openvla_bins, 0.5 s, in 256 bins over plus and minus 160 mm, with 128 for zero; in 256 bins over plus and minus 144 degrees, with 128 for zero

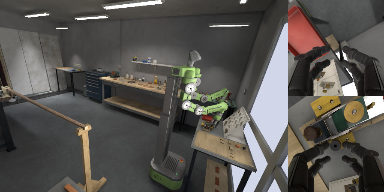R 788 342 1448, -24 91 33, 78 -2 63, 28, tips 18 -22 147, 18 22 146, -18 21 147, -18 -21 146. L 1026 178 1727, -9 95 32, 88 -7 46, 26, tips 18 21 146, 18 -21 147, -18 -21 147, -18 21 147. Base. Camera 766, 8 -94 -32

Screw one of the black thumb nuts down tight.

133 124 140 145 84 106 57 128 128 128 128 128 128 128 128 128 128 128 128 128 128 128 128 128 128 52 128 128 128 128 128 128 128 128 128 128 128 128 128 128 128
